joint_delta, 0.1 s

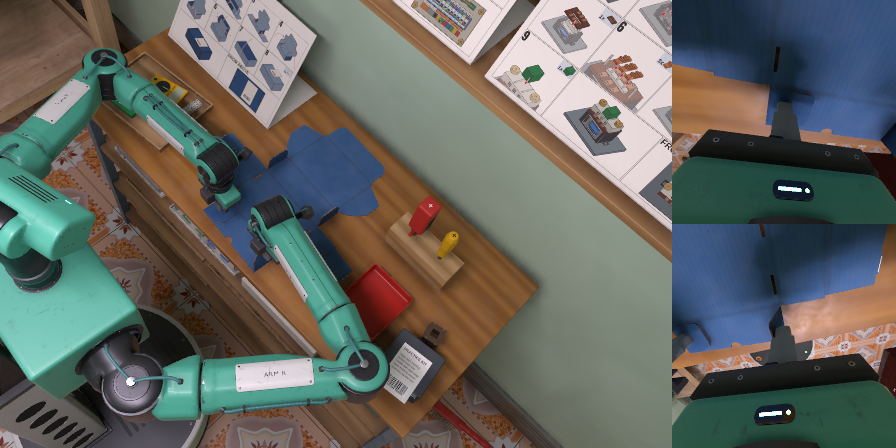R joints 92 38 -94 119 -89 87 -99, 478 -121 57, -1 0 -100, 0 -100 0, 0. L joints 77 30 -83 116 80 -95 84, 477 68 18, 0 0 -100, -1 -100 0, 0. Torso joints 534. Base. Camera 78 -548 1446, 37 25 -89, 75 -65 13

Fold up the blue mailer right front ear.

R472468490487468483521501 L498500490499494508495501 T503 B500500500
